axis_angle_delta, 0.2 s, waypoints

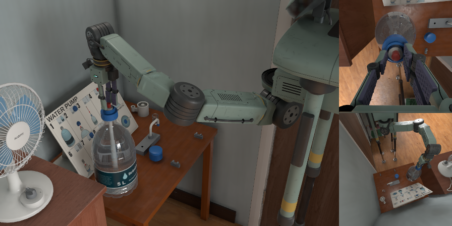R 743 233 386, 0 0 -100, 3 -100 0, 30. Base. Camera -78 1090 1124, 46 -69 -56, -84 -55 -1

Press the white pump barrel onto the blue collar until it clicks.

position: 0.0 0.0 1.8
